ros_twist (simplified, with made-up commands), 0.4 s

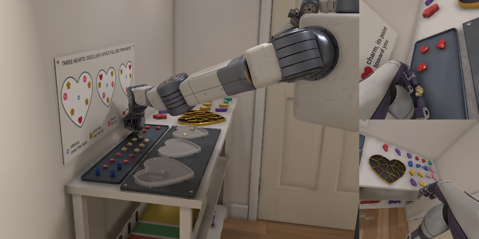R 472 -409 295, 0 0 -100, 100 0 0, 96, tips 15 -12 123, 21 106 124, 4 106 125, -13 107 122, -28 104 102. L 768 112 -12, 0 0 -100, -89 46 0, 15, tips 17 -26 107, 17 -68 108, 6 -43 74, -10 -41 66, -21 -39 60. Base. Camera -324 968 456, 68 -68 -27, -70 -71 0

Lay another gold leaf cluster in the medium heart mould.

right_twist: {linear: {x: 0.000, y: 0.000, z: 0.000}, angular: {x: 0.00, y: 0.00, z: 0.00}}
right_gripper: {position: 0.096}
right_thumb: {thumb_x: 0.000, thumb_y: 0.000, thumb_z: 0.000}
right_index: {index_x: 0.000, index_y: 0.000, index_z: 0.000}
right_middle: {middle_x: 0.000, middle_y: 0.000, middle_z: 0.000}
right_ring: {ring_x: 0.000, ring_y: 0.000, ring_z: 0.000}
right_little: {little_x: 0.000, little_y: 0.000, little_z: 0.000}
left_twist: {linear: {x: 0.000, y: 0.000, z: 0.000}, angular: {x: 0.00, y: 0.00, z: 0.00}}
left_gripper: {position: 0.007}
left_thumb: {thumb_x: 0.003, thumb_y: -0.013, thumb_z: 0.000}
left_index: {index_x: 0.003, index_y: 0.013, index_z: -0.001}
left_middle: {middle_x: 0.000, middle_y: 0.000, middle_z: 0.000}
left_ring: {ring_x: 0.000, ring_y: 0.000, ring_z: 0.000}
left_little: {little_x: 0.000, little_y: 0.000, little_z: 0.000}
cmd_vel: {linear: {x: 0.000, y: 0.000}, angular: {z: 0.000}}
